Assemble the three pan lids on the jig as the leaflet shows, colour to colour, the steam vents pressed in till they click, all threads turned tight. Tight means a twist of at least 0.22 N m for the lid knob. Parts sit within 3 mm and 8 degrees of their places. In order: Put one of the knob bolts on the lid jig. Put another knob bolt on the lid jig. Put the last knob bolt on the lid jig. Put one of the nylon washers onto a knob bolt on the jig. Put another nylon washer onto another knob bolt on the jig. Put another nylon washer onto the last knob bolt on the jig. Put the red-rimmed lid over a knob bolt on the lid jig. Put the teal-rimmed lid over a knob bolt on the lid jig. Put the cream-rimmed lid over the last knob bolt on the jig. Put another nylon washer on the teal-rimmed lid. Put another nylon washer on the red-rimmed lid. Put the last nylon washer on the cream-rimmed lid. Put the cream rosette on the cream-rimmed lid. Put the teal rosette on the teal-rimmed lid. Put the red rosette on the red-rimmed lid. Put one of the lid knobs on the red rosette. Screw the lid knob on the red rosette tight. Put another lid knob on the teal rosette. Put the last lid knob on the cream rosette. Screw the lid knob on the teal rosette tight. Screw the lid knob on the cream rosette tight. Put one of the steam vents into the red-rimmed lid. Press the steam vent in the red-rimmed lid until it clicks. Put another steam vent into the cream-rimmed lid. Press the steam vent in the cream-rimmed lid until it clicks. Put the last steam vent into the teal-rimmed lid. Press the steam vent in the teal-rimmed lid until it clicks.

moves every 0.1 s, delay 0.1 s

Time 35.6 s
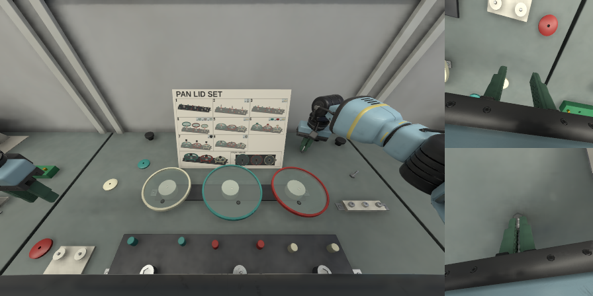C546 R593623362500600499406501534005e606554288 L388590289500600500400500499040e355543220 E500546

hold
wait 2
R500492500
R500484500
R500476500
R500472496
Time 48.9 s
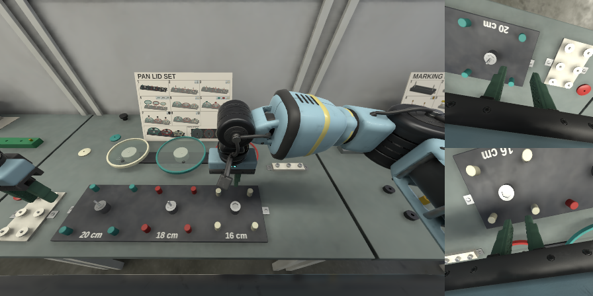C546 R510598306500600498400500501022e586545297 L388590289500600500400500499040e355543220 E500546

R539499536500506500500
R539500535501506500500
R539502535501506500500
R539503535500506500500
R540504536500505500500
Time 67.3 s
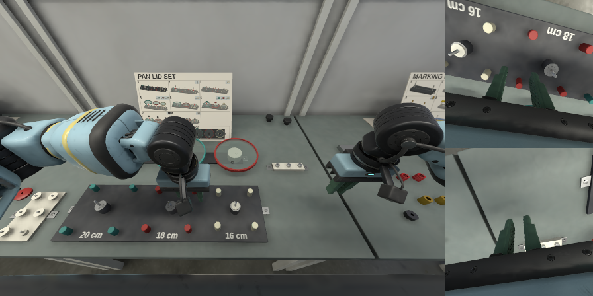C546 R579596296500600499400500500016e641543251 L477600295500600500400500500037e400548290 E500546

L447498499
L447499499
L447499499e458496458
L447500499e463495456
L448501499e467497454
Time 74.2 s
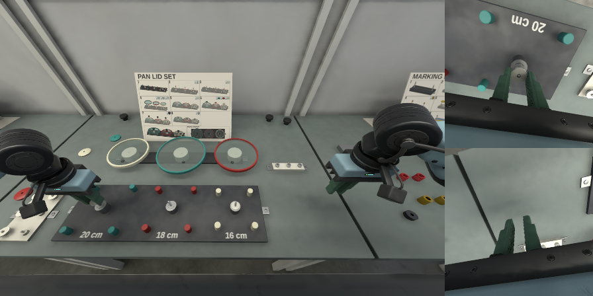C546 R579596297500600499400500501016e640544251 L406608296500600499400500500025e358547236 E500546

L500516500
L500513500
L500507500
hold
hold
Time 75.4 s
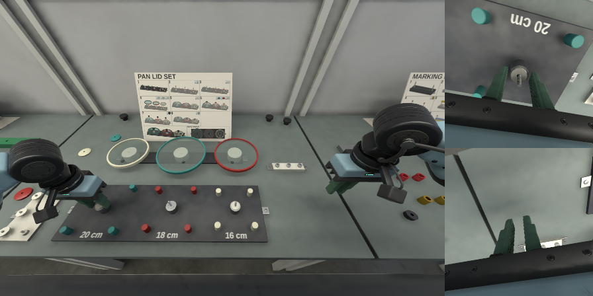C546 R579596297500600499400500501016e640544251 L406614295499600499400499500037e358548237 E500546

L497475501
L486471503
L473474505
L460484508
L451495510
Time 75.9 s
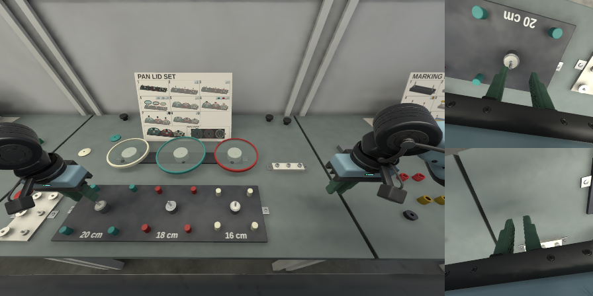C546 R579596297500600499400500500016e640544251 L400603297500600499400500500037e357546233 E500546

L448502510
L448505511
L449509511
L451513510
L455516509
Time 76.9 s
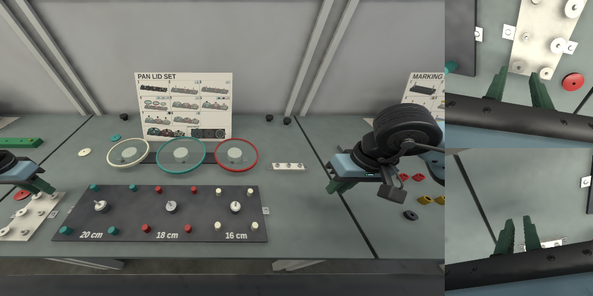C546 R579596296500600499400500501016e641544251 L356613305500600499400500500037e356547229 E500546

hold
hold
L500508500
L501516500
L501517500
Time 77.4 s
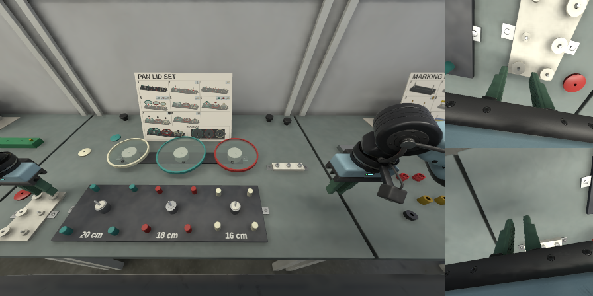C546 R579596297500600499400500501016e640544251 L356615305499600499400499500037e356547230 E500546

L500513500
L500507500
hold
hold
L500500501500500500463
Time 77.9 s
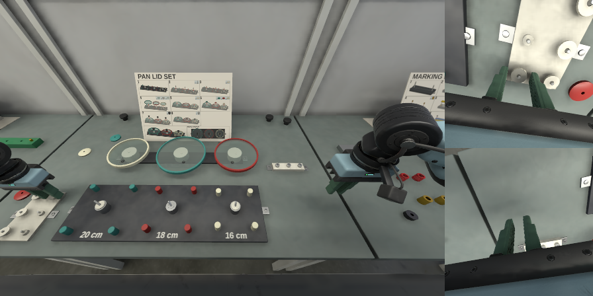C546 R579596297500600499400500500016e641544251 L356620305499600499400499500037e356548230 E500546

hold
L500500500
hold
hold
hold
L500492500
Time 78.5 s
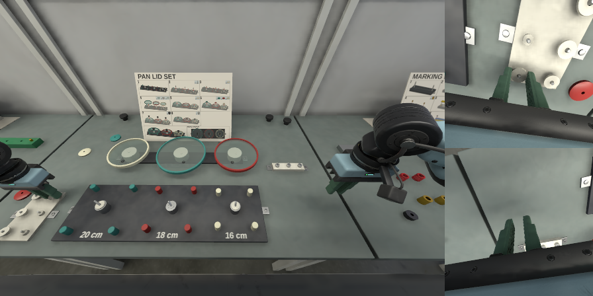C546 R579596297500600499400500500016e640544251 L356620305499600499400499500025e356548231 E500546

L500484500
L503477500
L509474499
L525475497
L541479496
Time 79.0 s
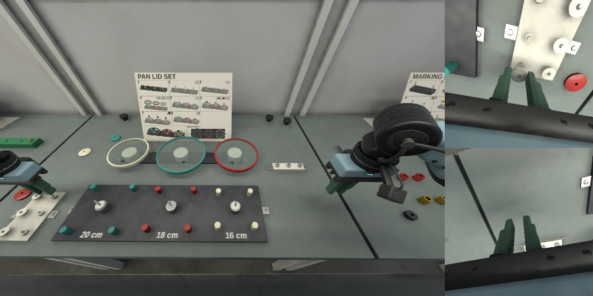C546 R579596297500600499400500501016e641544251 L358611305499600499400499500025e356547229 E500546

L549484495
L552487495
L553489495
L553491495
L553493495
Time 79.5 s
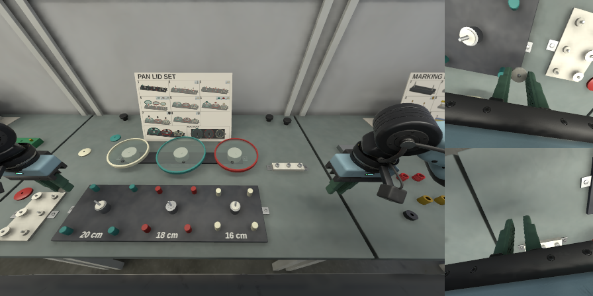C546 R579596297500600499400500501016e640544251 L384602303499600499400499500025e356546231 E500546

L553494495e506501524
L553495495e508500528
L554497495
L554500494
L553501494
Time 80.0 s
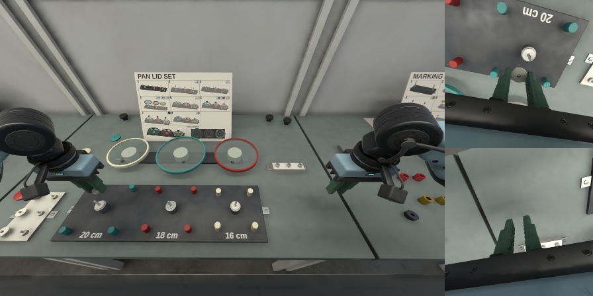C546 R579596296500600499400500501016e641543251 L413599300499600499400499500025e360547245 E500546

L553502495
L553503495
L553504495
L553504495e534505541
L549504495e533503536
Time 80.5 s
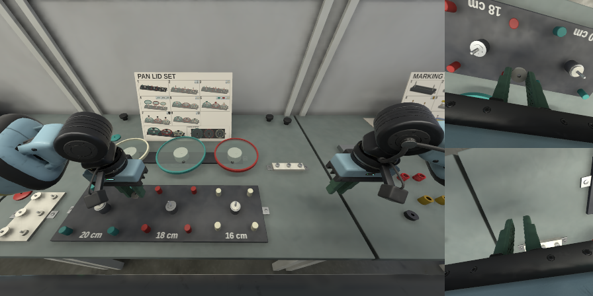C546 R579595296500600499400500501016e641543251 L443600297499600499400499500025e373552267 E500546

L542504496
L527508497
L513511499
L504508500
hold
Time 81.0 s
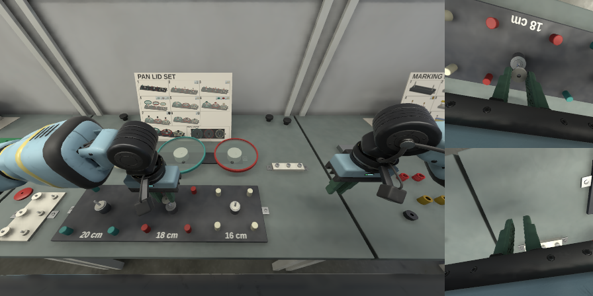C546 R579596297500600499400500500016e640544251 L461604296499600499400499500025e386555280 E500546

hold
hold
L499503500
L499506500
L500507500
L500506500
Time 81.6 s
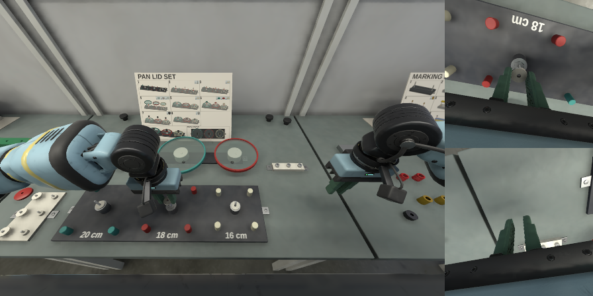C546 R579596297500600499400500500016e641544251 L461606296499600499400499500025e386556280 E500546

L500504499
hold
hold
hold
L500507500
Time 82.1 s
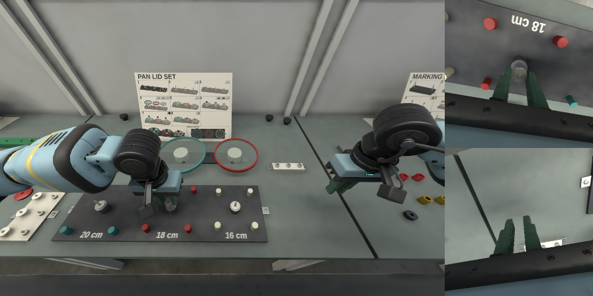C546 R579596297500600499400500501016e641544251 L461608295499600499400499500025e386557280 E500546

L500514500
L500515500
L500513501
L500508500
hold
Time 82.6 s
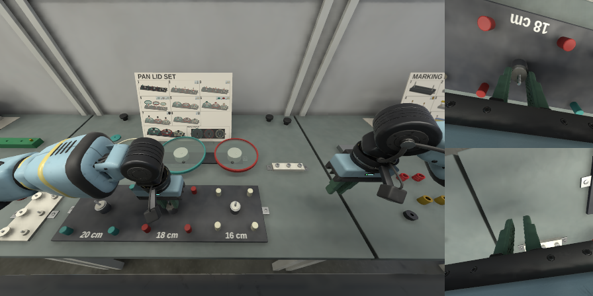C546 R579596297500600499400500501016e641544251 L461615296499600499400499500025e386560279 E500546

hold
L500500500500500500512
hold
hold
hold
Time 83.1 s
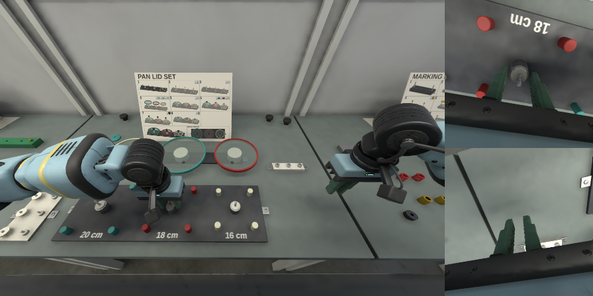C546 R579596297500600499400500501016e641544251 L461615295499600499400499500037e386561279 E500546

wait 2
R492500508500501501528 L500487500
R483500517500502503500 L502473502500500500507
R475501527500502506500 L508466513500501498500
R470501533501503507500 L515468525499502496500
R467501536501504507500 L523476537499503493500e518488515
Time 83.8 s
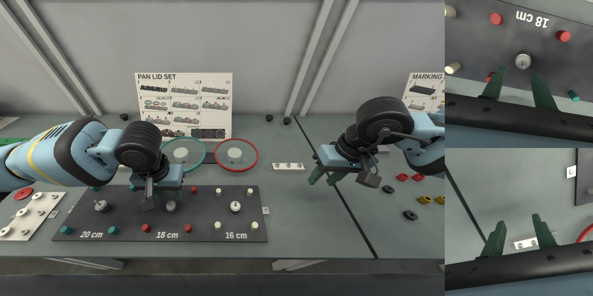C546 R571596305494600499400494503044e637544258 L464603299501600499400501501044e388556281 E500546

R466501536501504507500 L528485545499504492500e522493516
R466502536501504508500 L529493548499504492500e526499517
R466503536501504508500 L530497548500504491500
R466506535501503508500 L530501548500504491500
R467507536502503508500e474504523 L530504549500504491500
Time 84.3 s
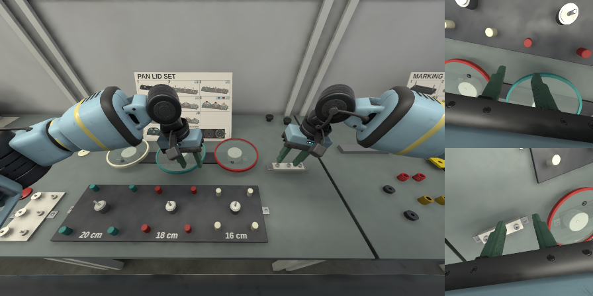C546 R553597325480598501403480511044e624547274 L479597323516599497402516508044e400553290 E500546

R468511535502504507500 L530510548500504492500
R469512534502504507500 L529513547500504492500
R472515529501503507500 L527516543500504492500
R477514524501503506500 L523516537501503493500
R487513515 L515517524501502496500
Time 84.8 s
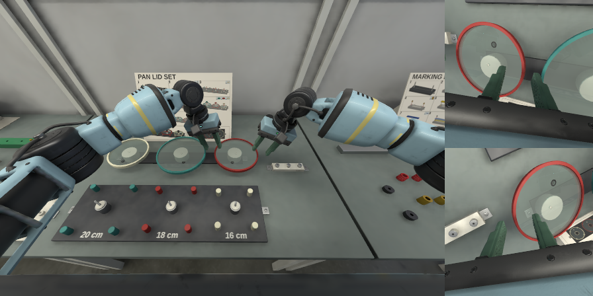C546 R536604342468595504407468516044e610552286 L494603348530595493406531515044e421557297 E500546

R495512506 L507516511501500498500
R499507501 L502510504
R500503500
hold
L500501500
hold
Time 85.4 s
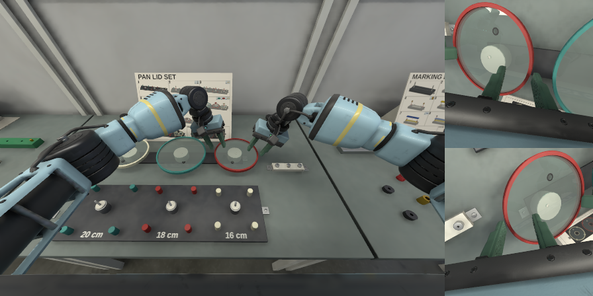C546 R534608345467594505407466517044e606555288 L497608353533594494407534516044e429560298 E500546

hold
R501505501 L500505500
R502510501 L501510501
R501514500 L501514501
R501514500 L500514500
R500512500 L500513499
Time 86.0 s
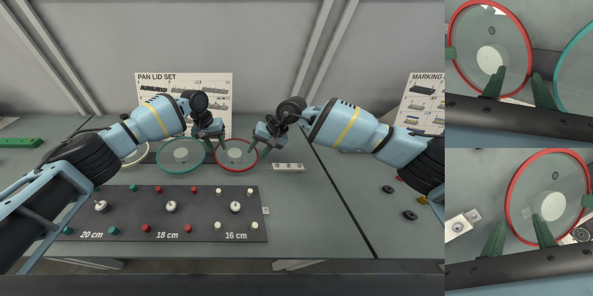C546 R534612345467594505407466517044e606556288 L497612353533594494407533516044e429562297 E500546

R499509500 L500509500
R497505500 L503505500
R495502501 L506502499
R494501501 L507502498
R494501501 L506502499
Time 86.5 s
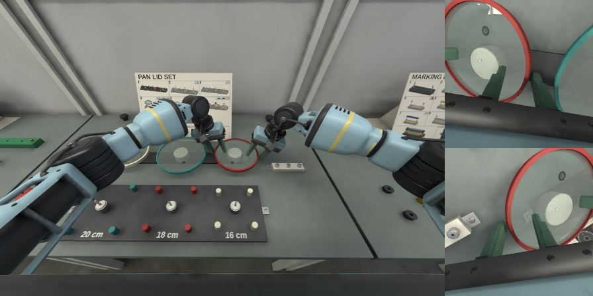C546 R533616346467594505408466517044e605558288 L498616353533594494407534516044e430564297 E500546

R496501501
hold
hold
R497493501 L502494500e500493502
R497485500 L502485499
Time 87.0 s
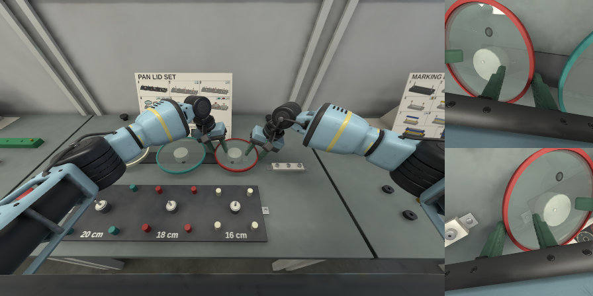C546 R532616346467594505407467518045e604558289 L499616353533594494407533516044e431564297 E500546

R495474498 L500475497
R491471494500499501500 L496471493
R482474486500497501500 L487474483500498500500
R473481478500494501500 L477481472500495500500
R466489472501493501500 L470490465500494499500
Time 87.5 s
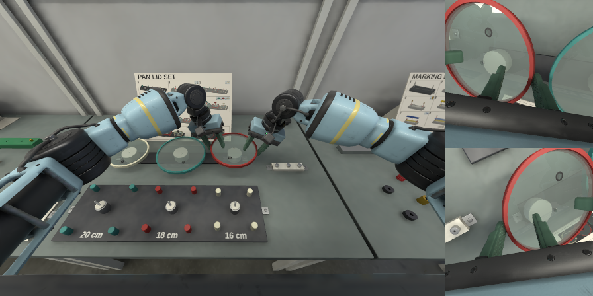C546 R528604342467594504407467515046e604553289 L494604348532595495406532513045e424559297 E500546

R464495470501493500500e489495506 L468495463500494499500e449503483
R464498469500493501500 L469499462499494499500e452502480
R465498469500493501500 L469498463499494499500
R464499469499493501500 L469499462499494499500
R463498469499493501500 L468499462500494499500
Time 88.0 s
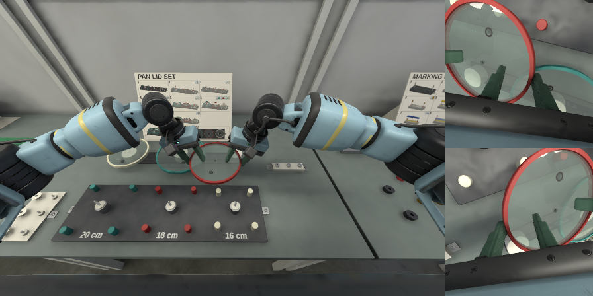C546 R510603326467594500406467504046e599552292 L476602328533594499406533502045e397560287 E500546

R463498469500493501500 L468499462500494500500
R464498469500493501500 L469498463499494500500
R464499469500493501500 L469499463499494499500
R464499469500494501500 L469499463500494499500
R464499469500494501500 L469499463500494499500e468489459
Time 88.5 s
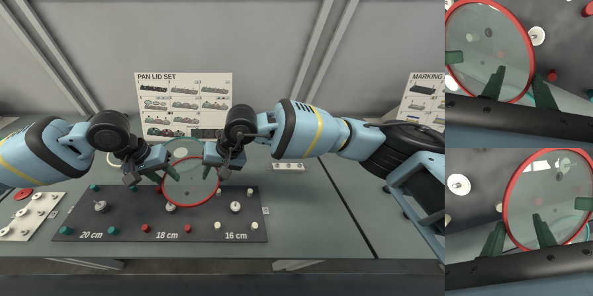C546 R492603310467594496406467492046e587552296 L458602308533594502406533491045e376560270 E500546

R466499470500494501500 L471499465499494499500
R472501475500494501500 L477501472500495499500
R479505482500496501500 L484505480500497499500
R487510490 L492510489500498500500
R494512496 L498512496
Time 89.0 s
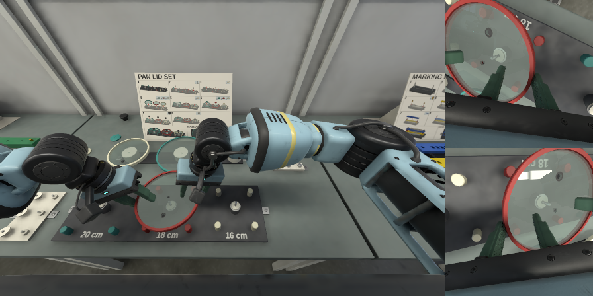C546 R479604298468595494407467485046e574553299 L445604293533594505407533483045e363555250 E500546

R497508498499499501500 L502508499500500499500
hold
hold
hold
hold
R498500499501500502500 L502501501
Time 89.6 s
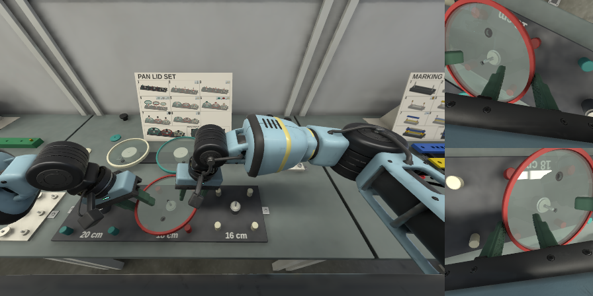C546 R478607297468594493407467485046e573556299 L445607292532594505407533483045e362556248 E500546

R498502498 L502502501501501499500
R498503498501500501500 L502503500
R498503498 L502503500
L502502500
hold
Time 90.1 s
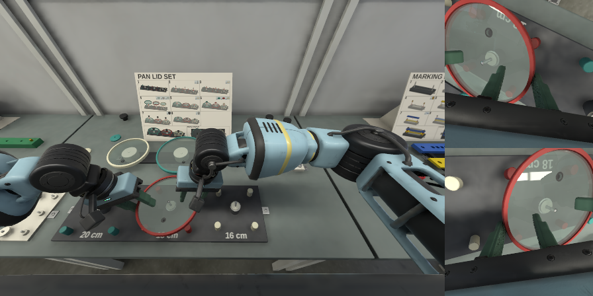C546 R478609297468594495407467484046e573556298 L445609292532594505407533484045e362556248 E500546

hold
R497504499 L502505500
R497510499 L502510500
R498512499 L502511501
R498510499 L502510501
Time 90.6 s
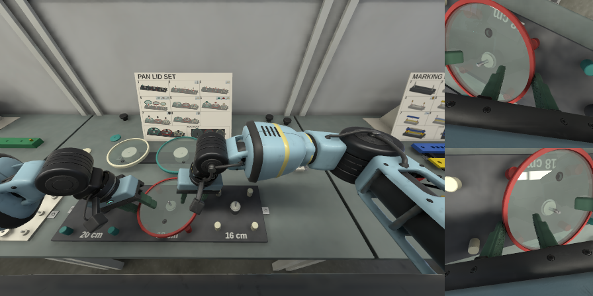C546 R478612297468594494407467484046e573558298 L445612292533594505407533484045e362557247 E500546

R498505499
L502501500
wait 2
R500499500 L500499501
R502498500 L498498500
R505496500 L495496500
